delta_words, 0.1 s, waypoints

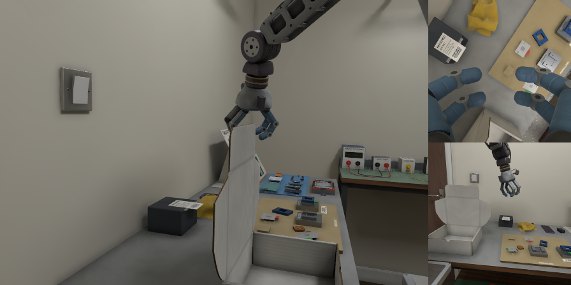R 101 79 905, -5 94 33, 96 -5 29, 40, tips 18 -29 131, 18 27 130, -18 27 130, -18 -27 131. Camera 360, 0 10 99, 100 -2 0

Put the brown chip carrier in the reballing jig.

R right 69 away 38 tipaway 3 cw 8 tipleft 2 open 1t500498501i500499500m500499500r500501500
